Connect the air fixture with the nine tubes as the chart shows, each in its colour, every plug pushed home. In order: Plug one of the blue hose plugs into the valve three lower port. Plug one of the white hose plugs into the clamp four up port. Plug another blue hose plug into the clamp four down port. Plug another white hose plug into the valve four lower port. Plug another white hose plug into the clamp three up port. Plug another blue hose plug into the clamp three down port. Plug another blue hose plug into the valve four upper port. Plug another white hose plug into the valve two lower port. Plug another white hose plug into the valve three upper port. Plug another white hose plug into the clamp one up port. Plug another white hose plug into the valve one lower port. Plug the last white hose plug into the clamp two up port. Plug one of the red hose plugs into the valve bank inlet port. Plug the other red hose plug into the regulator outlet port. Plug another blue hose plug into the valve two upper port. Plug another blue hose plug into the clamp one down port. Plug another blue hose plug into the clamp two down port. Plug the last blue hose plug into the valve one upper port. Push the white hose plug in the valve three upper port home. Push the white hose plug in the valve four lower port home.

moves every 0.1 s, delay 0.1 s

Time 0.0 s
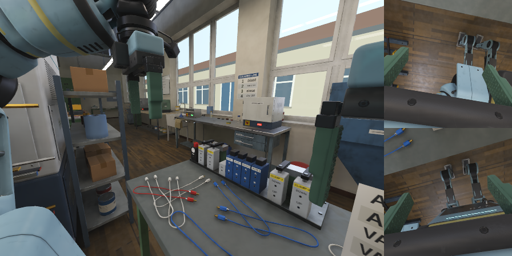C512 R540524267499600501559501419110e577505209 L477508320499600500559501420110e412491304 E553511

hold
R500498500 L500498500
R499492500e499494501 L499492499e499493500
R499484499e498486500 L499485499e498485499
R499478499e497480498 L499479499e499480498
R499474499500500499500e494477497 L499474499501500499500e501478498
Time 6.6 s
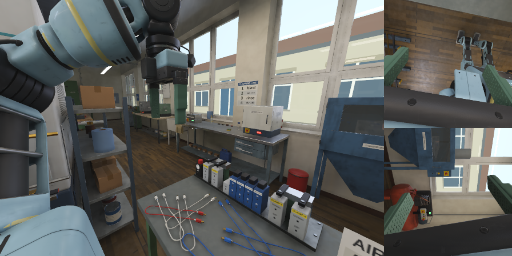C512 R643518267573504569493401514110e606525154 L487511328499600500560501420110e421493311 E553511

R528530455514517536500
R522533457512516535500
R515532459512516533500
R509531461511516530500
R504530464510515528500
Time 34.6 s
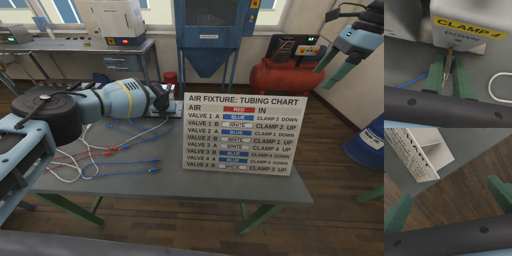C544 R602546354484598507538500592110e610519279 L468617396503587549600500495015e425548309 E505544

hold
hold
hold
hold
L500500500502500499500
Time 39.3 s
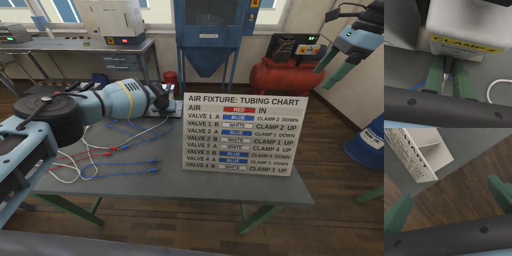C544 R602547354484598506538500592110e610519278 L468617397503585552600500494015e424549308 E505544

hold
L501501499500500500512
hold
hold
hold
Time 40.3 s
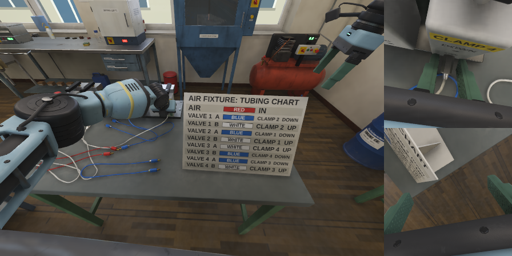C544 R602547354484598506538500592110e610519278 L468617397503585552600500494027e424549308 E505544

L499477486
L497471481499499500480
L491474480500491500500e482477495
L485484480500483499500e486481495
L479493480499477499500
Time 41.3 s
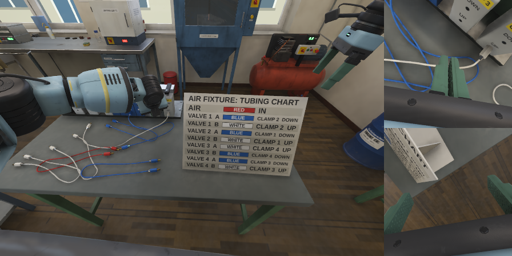C544 R602547354484598506538500592110e610519278 L453604378476586545587499548003e411537304 E505544

L475501478499471499500
L475501478499471500500
L475501478499470500500
L476502478499470500500e495500498
L477504478499471500500e495500498
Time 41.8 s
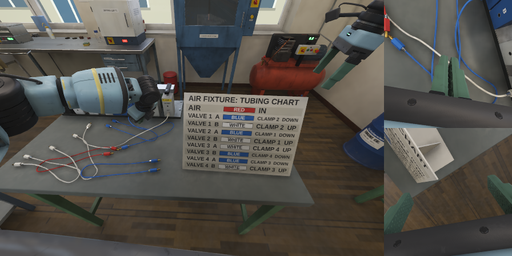C544 R602547354484598506538500592110e610519278 L439604366456586525548499588003e408537303 E505544

L479504478500471500500
L480507479500471500500
L481511480499471499500
L484516482499471499500
L487520484499472500500e499511500
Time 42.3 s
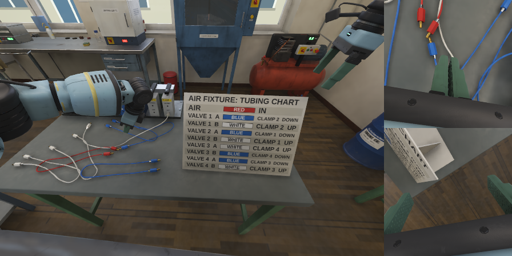C544 R602547354484598506538500592110e610519278 L427607354450587497494500600003e404539302 E505544

L490524488500477500500
L493523492500483500500
L496519495500490500500
L500512499
L501506500
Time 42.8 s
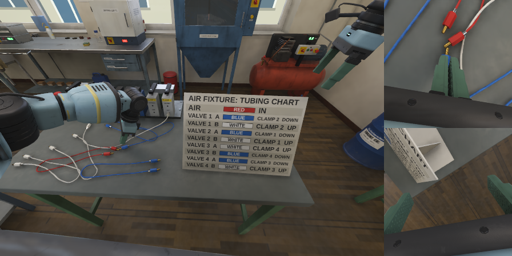C544 R602547354484598506538500592110e610519278 L422619348455587478457500590003e404546302 E505544

hold
hold
hold
L499502499500501500500
L499503498500501500522
L499504497
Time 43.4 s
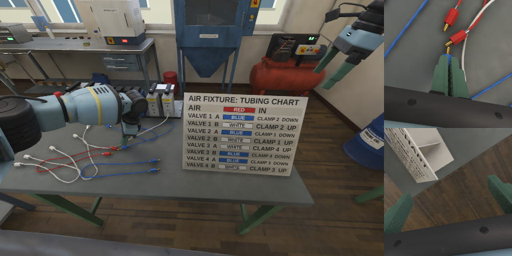C544 R602547354484598506538500592110e610519278 L423620348455587479457500590003e404547302 E505544

L499504498500501500500
L500503499
L500503500
L501506500
L501510500
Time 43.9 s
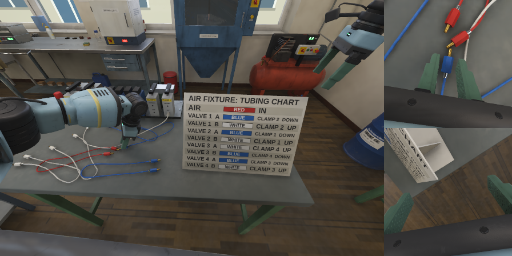C544 R602547354484598506538500592110e610519278 L422622347455587479458500591025e403548301 E505544

L500510500
L499508500
L500505500
hold
hold
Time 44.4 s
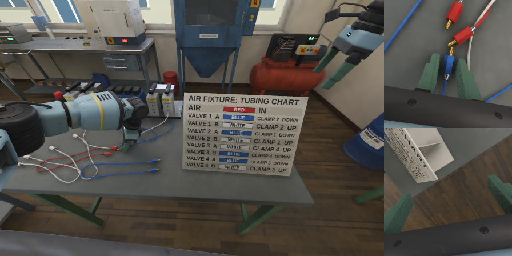C544 R602547354484598506538500592110e610519278 L422626347455587479458500591025e404550302 E505544

L500501500500500500475
hold
hold
hold
hold
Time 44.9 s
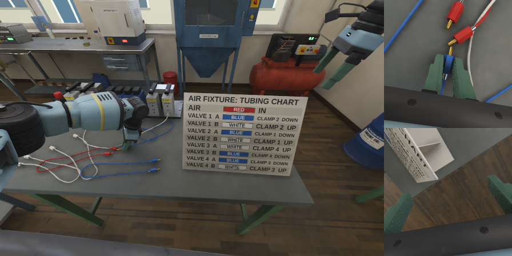C544 R602547354484598506538500592110e610519278 L422626347455587479458500591015e404550302 E505544

hold
L500494500
L500486501500502500500
L504477506500510500500
L509472510500519500500e501481501
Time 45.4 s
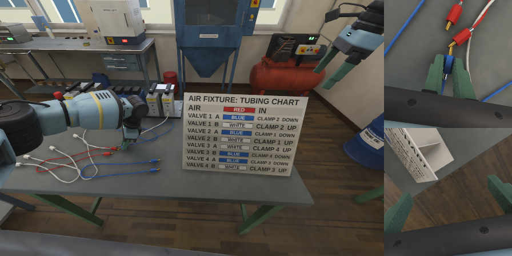C544 R602547354484598506538500592110e610519278 L422624347454587479459500591015e403549301 E505544

L513470513500525501500e503478501
L515472515500528501500e504479501
L516475516500529500500e502483500
L517477517500530500500
L519480518500530500500
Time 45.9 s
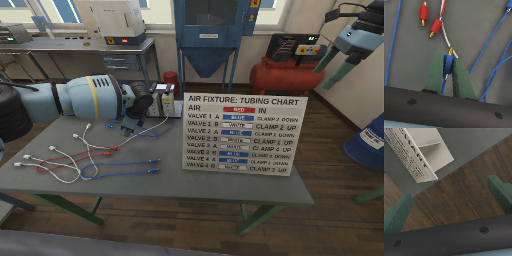C544 R602547354484598506538500592110e610519278 L429609354450586502505500600015e404539302 E505544

L522484519500529500500
L524488520500529500500
L525490521500530500500e505492501
L527494522500530500500e507494502
L528497522500529500500e507498502
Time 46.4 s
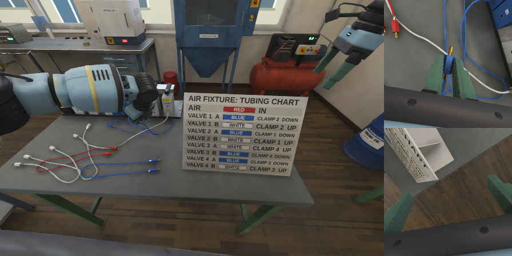C544 R602547354484598506538500592110e610519278 L441600365459587529558501581015e406534302 E505544

L529498523501529500500e506501502
L530500523501530499500e507501503
L529502521500530500500
L529502521500530500500
L527507519500529500500
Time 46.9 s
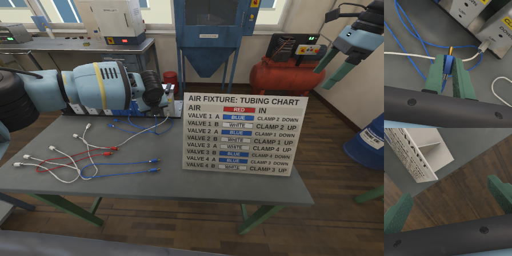C544 R602547354484598506538500592110e610519278 L457600377481587546593501537015e411534304 E505544

L523512517500527500500
L516513517500520499500
L508512517501511499500
L503509513
L501505508500501500500
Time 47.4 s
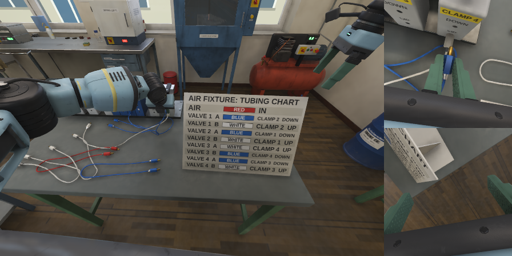C544 R602547354484598506538500592110e610519278 L468605387502587550600500497015e415541306 E505544

hold
L500500501
hold
hold
hold
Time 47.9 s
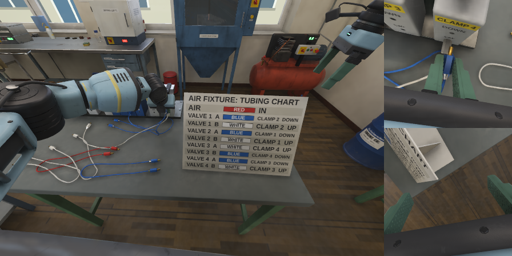C544 R602547354484598506538500592110e610519278 L468606390502587550600500496015e417542306 E505544

L499500502
L499499504
L499499505
L499499505501500500500
L499500506
L500500506
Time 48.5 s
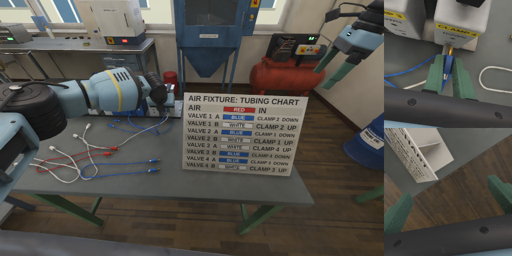C544 R602547354484598506538500592110e610519278 L468606392502586550600500496015e418543306 E505544

L500500505
L500499505
L500500505e507497502
L500500505e507497502
L501499505e505501501
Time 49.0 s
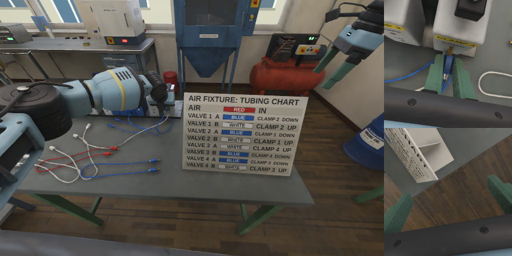C544 R602547354484598506538500592110e610519278 L468606395502586550600500496015e421543307 E505544

L500500506
L500500507
L500500508
L500500508
L500500510
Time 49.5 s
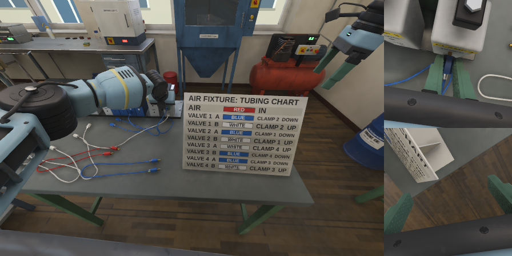C544 R602547354484598506538500592110e610519278 L468606397502587550600500496015e423544308 E505544

L500500512
L500500513
L500501502500500500500
L500501502501500500500
hold
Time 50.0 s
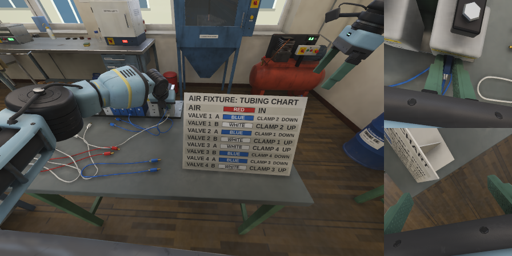C544 R602547354484598506538500592110e610519278 L468606398502587549600500496015e425544308 E505544

hold
hold
hold
L500500502502500500500
L500500500
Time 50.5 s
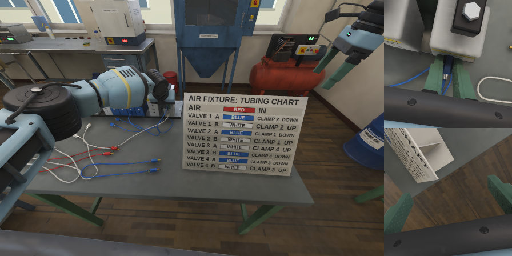C544 R602547354484598506538500592110e610519278 L468606398502587549600500496015e425544308 E505544

L500500498
hold
L500500498
hold
hold
L500500498499500500512
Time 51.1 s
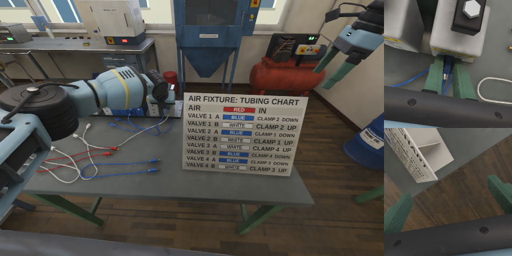C544 R602547354484598506538500592110e610519278 L468606397502586551600500496015e423544307 E505544

L500500499
hold
L500499500
L500494497
L500488492500500500504
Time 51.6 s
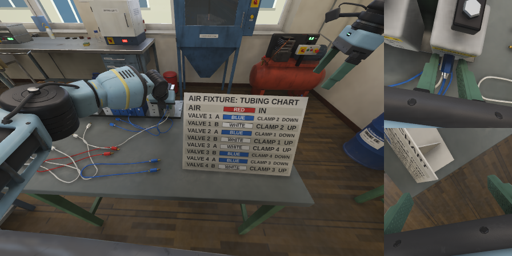C544 R602547354484598506538500592110e610519278 L468606397502586550600500496027e424544308 E505544

L500481483500503500500
L500479474500507500500
L501484464500515500500e463484488
L503494454499523501500e459489485
L505499448498527501500e458495482
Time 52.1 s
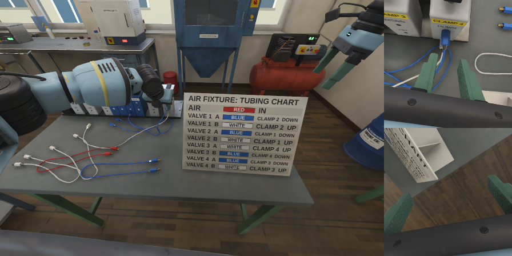C544 R602547354484598506538500592110e610519278 L468597383510586549598501479031e411537304 E505544

L505501446498528501500e462499482
L505500446498529501500e466499481
L505501445498529500500e469501481
L505501447498528500500e473501482
L504502451498526501500e480503486
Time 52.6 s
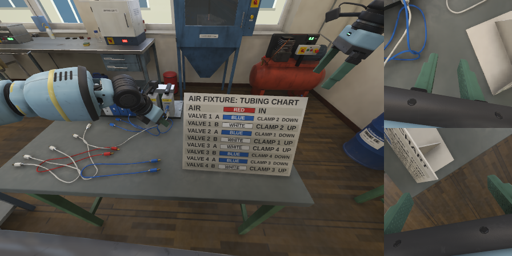C544 R602547354484598506538500592110e610519278 L471597354532588536574500433031e391535294 E505544

L503500463499519501500e487502490
L502501476499512500500e491501493
L501501489499506500500
L500501496499502500500
hold
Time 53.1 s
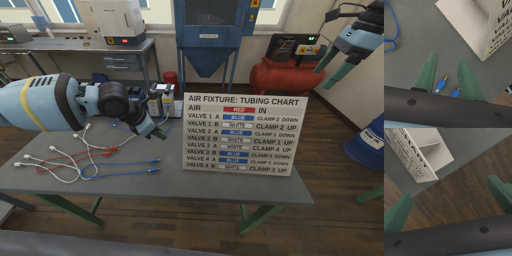C544 R602547354484598506538500592110e610519278 L472597339539588525554500416031e384536289 E505544

hold
hold
B505504501
B514511503
B524519505
B532526506
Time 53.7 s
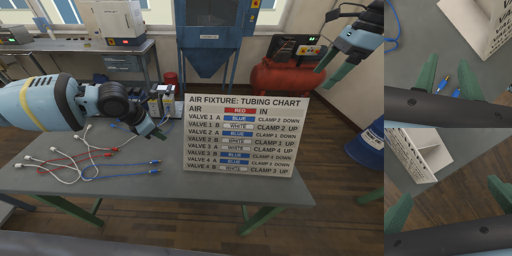C544 R602547354484598507538500592110e609519279 L472596339539588526554500416031e383536290 E505544

B538530507
B540532508
B540531508
B537529507
B531524506
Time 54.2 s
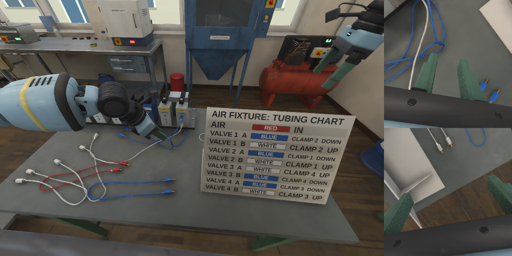C544 R602547354484598506538500592110e610519278 L472597339540588525554500416031e384536289 E505544

B523518504
B514511502
hold
L502499498
hold
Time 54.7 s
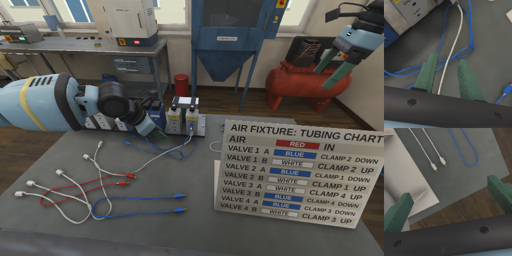C545 R602547354484599506538501592110e611519277 L472597339540588525554499416031e384536288 E505544

hold
hold
hold
hold
hold
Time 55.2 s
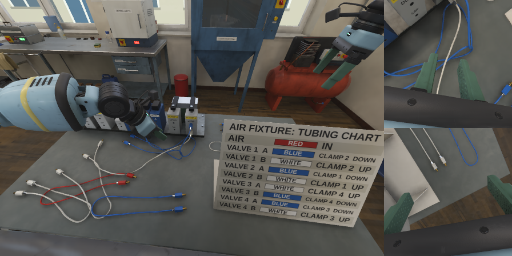C544 R602547354484598506538500592110e610519278 L472597339540588525554499416031e384536289 E505544

L509501500500502500476
L520503502500505501500
L535506503500509501500
L546507503499512502500
L552507503499514502500e545502526
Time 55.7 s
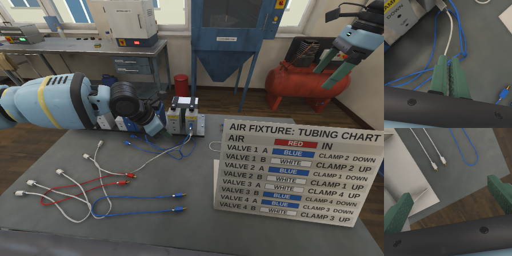C544 R602547354484599506538500592110e610519278 L481598340540589522548500412003e391537294 E505544

L553508504500514502500e547502523
L552508504500514501500e548506519
L551507503500514501500e549509516
L551509503500513502500e552510513
L548512503500513502500e551513509
